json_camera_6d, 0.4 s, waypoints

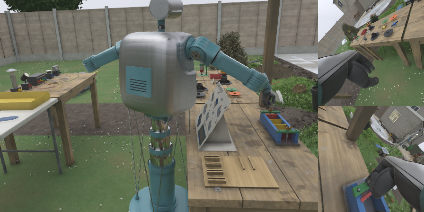R 688 8 1624, 4 95 32, 87 -19 46, 0, tips 21 44 80, 18 43 123, 6 44 74. L -183 -256 1960, 3 95 32, -63 27 -73, 24, tips 15 -27 124, 21 -66 125, 4 -66 125. Base. Camera 655, -4 -95 -32
{"right": {"position": [0.688, 0.008, 1.624], "rotation": [-0.498, -0.261, 0.827, 0.866, -0.194, 0.460], "gripper": 0.000, "thumb": [0.021, 0.044, 0.080], "index": [0.018, 0.043, 0.123], "middle": [0.006, 0.044, 0.074]}, "left": {"position": [-0.183, -0.256, 1.960], "rotation": [0.776, 0.180, -0.604, -0.629, 0.272, -0.728], "gripper": 0.024, "thumb": [0.015, -0.027, 0.124], "index": [0.021, -0.066, 0.125], "middle": [0.004, -0.066, 0.125]}, "base": [0.000, 0.000, 0.000]}

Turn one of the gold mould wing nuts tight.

{"right": {"position": [0.693, 0.007, 1.626], "rotation": [-0.498, -0.263, 0.826, 0.866, -0.197, 0.460], "gripper": 0.000, "thumb": [0.021, 0.044, 0.081], "index": [0.016, 0.050, 0.125], "middle": [0.006, 0.043, 0.074]}, "left": {"position": [-0.183, -0.256, 1.960], "rotation": [0.777, 0.180, -0.604, -0.629, 0.271, -0.728], "gripper": 0.025, "thumb": [0.015, -0.027, 0.124], "index": [0.021, -0.066, 0.125], "middle": [0.004, -0.066, 0.125]}, "base": [0.000, 0.000, 0.000]}
